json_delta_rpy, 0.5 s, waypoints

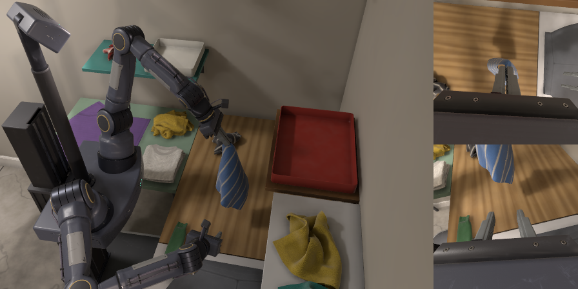R 513 -151 945, 16 81 -57, 98 -20 -1, 39. L 523 106 1149, 54 -3 -84, -6 -100 0, 2. Base. Camera 681 -927 2154, -13 70 -70, 99 16 -2

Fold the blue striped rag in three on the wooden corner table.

{"right": {"position": {"x": -4.6, "y": -0.3, "z": 2.0}, "rotation": {"roll": 4.5, "pitch": -1.4, "yaw": 8.3}}, "left": {"position": {"x": -9.2, "y": -5.6, "z": 21.2}, "rotation": {"roll": 0.2, "pitch": -1.5, "yaw": 0.0}, "grip": 0.04}}
